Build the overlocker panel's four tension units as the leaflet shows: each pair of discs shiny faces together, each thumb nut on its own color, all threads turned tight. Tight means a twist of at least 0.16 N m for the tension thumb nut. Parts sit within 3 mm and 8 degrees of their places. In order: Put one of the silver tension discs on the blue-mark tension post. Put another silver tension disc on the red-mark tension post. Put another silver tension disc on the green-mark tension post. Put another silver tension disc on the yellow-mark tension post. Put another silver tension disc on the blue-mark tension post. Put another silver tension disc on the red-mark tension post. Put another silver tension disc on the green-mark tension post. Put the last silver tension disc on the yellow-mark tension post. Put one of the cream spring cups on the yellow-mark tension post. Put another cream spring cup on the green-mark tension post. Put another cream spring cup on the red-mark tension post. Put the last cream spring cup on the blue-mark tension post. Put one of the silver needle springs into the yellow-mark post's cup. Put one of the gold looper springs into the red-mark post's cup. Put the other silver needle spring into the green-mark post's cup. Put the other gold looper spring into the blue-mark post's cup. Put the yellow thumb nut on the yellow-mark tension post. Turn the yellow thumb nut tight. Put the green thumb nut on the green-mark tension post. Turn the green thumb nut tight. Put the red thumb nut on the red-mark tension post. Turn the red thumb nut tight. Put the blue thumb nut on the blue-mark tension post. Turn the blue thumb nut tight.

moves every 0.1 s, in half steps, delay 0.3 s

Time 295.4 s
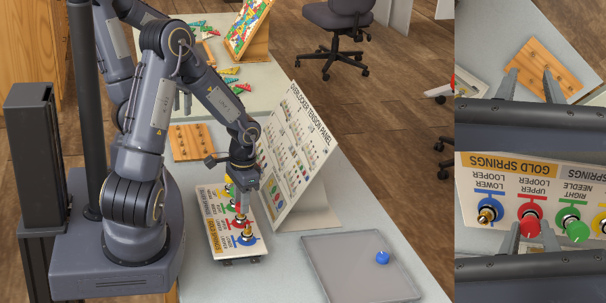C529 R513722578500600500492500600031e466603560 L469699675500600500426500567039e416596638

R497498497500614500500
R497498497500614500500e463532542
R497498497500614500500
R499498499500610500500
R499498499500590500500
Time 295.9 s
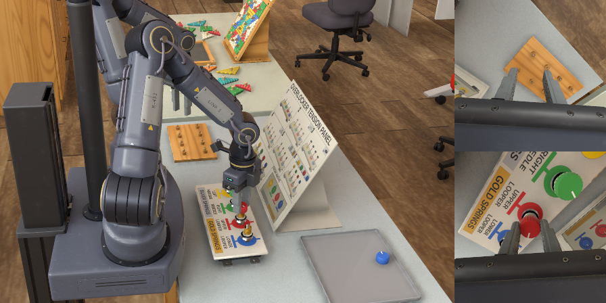C529 R513722578500600500573500568031e457609570 L469699675500600500426500567039e416596638

R499498499500570500500e478526526
R499498499500544500500
R499498499500524500500
R499498499500510500500
hold
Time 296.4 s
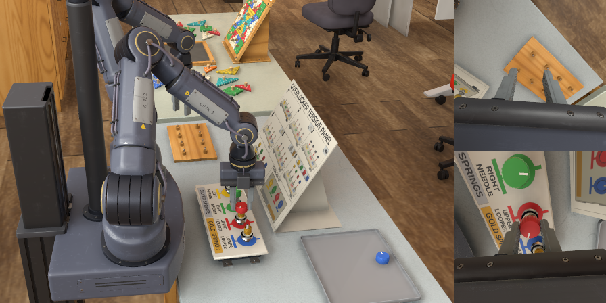C529 R512722578500600500600500495031e450616578 L469699675500600500426500567039e416596638

hold
R499498499500518500500
R499498499500534500500
R499498499500532500500
R499498499500522500500
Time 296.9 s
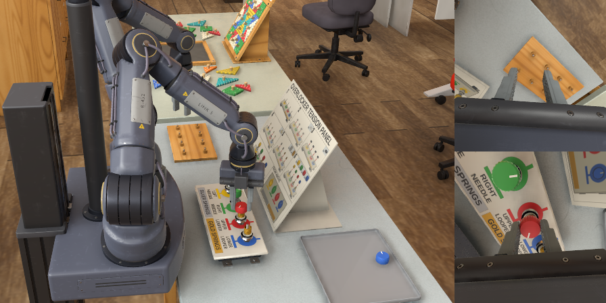C529 R512722578500600500599500487031e450617578 L469699675500600500426500567039e416596638

hold
hold
hold
R499498499500502500511
hold
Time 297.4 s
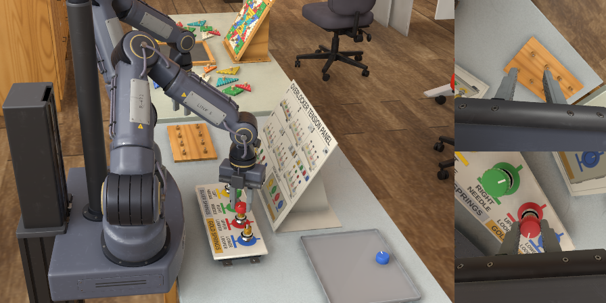C529 R512722578500600500595500468031e449618580 L469699675500600500426500567039e416596638

hold
hold
hold
hold
R498490496500490500500
R500472494500476500500
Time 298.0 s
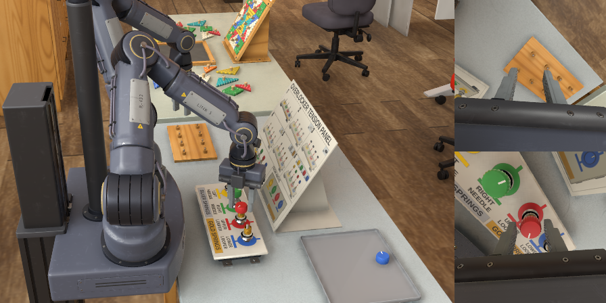C529 R512722578500600500595500467042e449618580 L468699675500600500426500567039e416596638

R507458481500458500500
R521458457500442500500e520460458
R542468435500432500500e550458453
R564480426500428500500e578464453
R581492428500428500500e596472453
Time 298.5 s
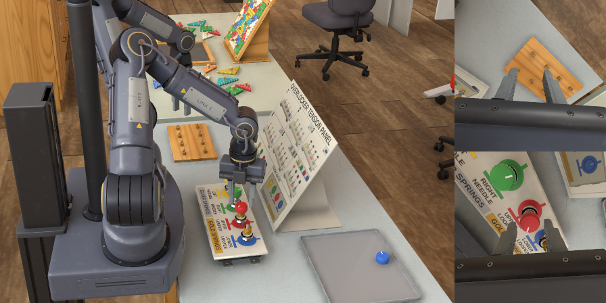C529 R514715575500600500600500494042e450612574 L468699675500600500426500567039e416596638

R590500437500428500500e603486455
R596504445500428500500e604498458
R601508452500428500500e602508459
R604512458500428500500e601518460
R605516465501426499500e598526461
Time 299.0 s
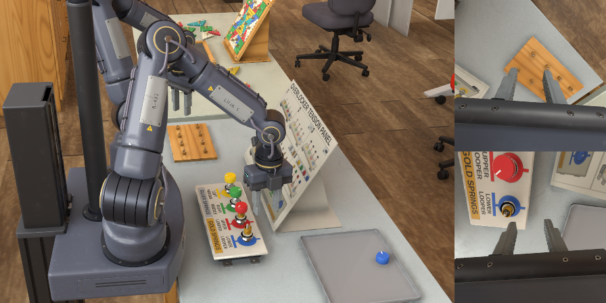C529 R532713559500600500587500549042e474606562 L469699675500600500426500567039e416596638

R604518472501428499500
R605520476501428499500
R606522482500428500500
R607526486500428497500
R606530490500426497500
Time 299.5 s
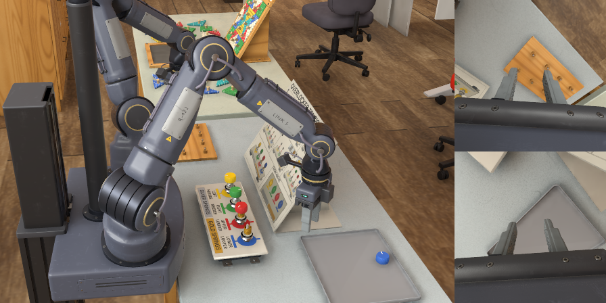C529 R559717550499600500541500591042e499613552 L469699675500600500426500567039e416596638

R606532493501428499500
R603536496501430499500
R595540499501436499500
R574540501501448499500
R548538501501462499500
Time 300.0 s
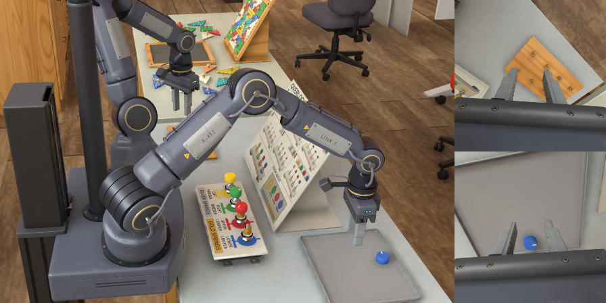C529 R589726548499600500473500596042e520632543 L469699675500600500426500567039e416596638

R523526502500478497500
R507510501
hold
hold
hold
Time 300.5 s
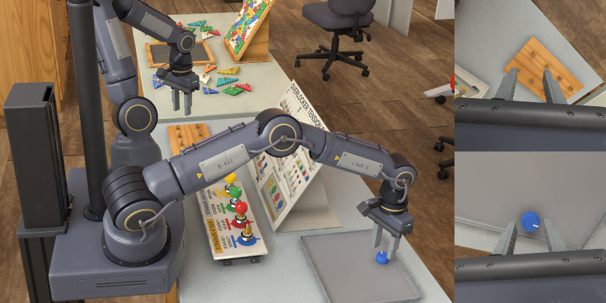C529 R601734548500600500446500584042e528646540 L469699675500600500426500567039e416596637

hold
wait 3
R497506500
R497516500
R497524500e504518507
R499522499e504518507
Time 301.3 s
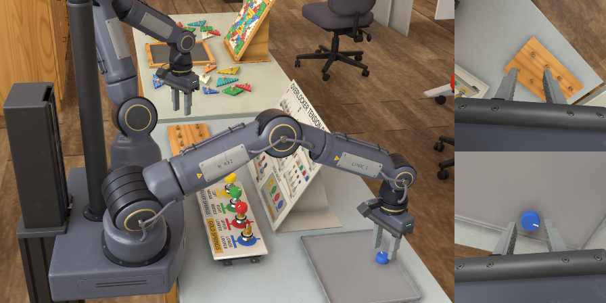C529 R601735548500600500446500584042e528646540 L469699675500600500426500567039e416596638

R499516499
R498508496500500500480
hold
R499500499
hold
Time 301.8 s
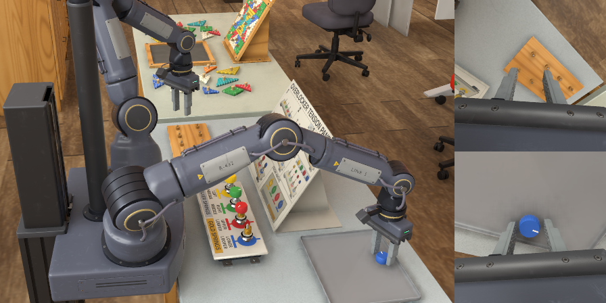C529 R601739548500600500446500584042e529649541 L469699675500600500426500567039e416596638

hold
hold
R497494497500496500500
R493478499500478500500
R486458500500454500500
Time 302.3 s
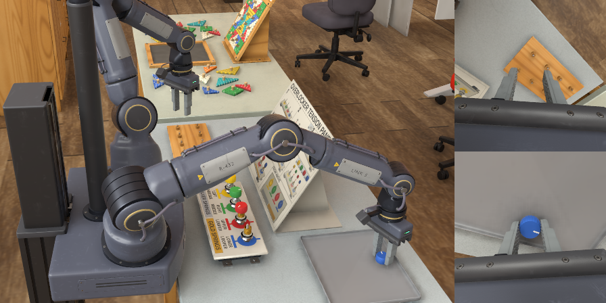C529 R601739548500600500446500584031e529650541 L469699675500600500426500567039e416596638

R460444501500426500500
R432440499500406500500
R409448500500396500500
R400456499500392500500e443400476
R395468500500394503500
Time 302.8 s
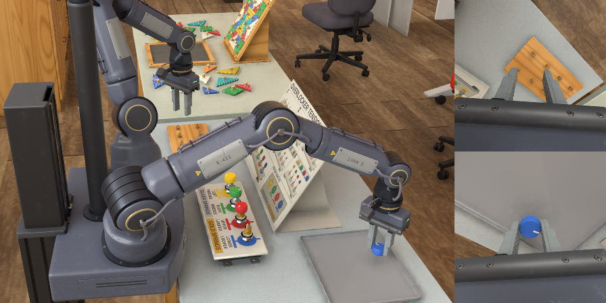C529 R594730548500600500414500550031e524636539 L469699675500600500426500567039e416596638

R395474500500396503500
R391478502499392501500
R391480502500394500500
R393482506500394500500
R393484509499394501500e451456462
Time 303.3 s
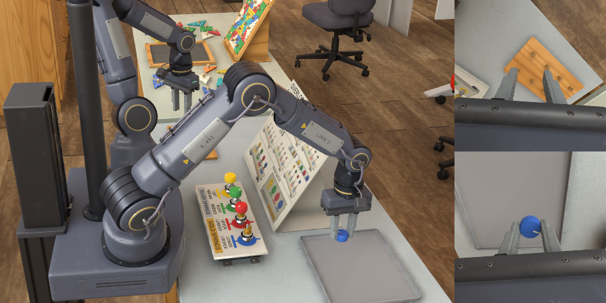C529 R568721549500600500408500460031e509614530 L469699675500600500426500567039e416596638

R394488513499396501500e454464467
R394490516500396503500e457470467
R392492521501394501500e461474469
R396494526500396500500e467480477
R403498530500404500500e476486485
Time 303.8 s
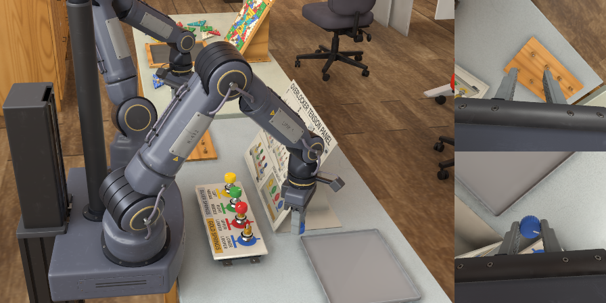C529 R541718552500600499478500402031e497603520 L469699675500600500426500567039e416596638

R415502529501416501500e484492493
R434508523501436501500
R458510515500458500500
R478508506499480501500
hold
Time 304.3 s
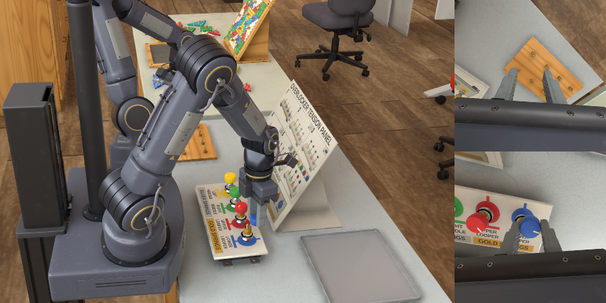C529 R517718559501600500556500417031e491599517 L468699675500600500426500567039e416596638

R499500499501500501500
hold
hold
hold
R500502500
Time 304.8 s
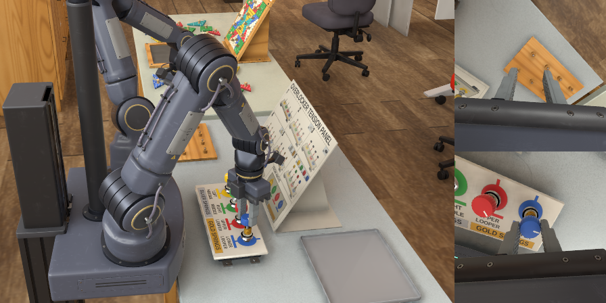C529 R516719560500600500561500421031e491599517 L469699675500600500426500567039e416596638

R500508500
R499512499
R498508496
R497506497
R499504499
hold
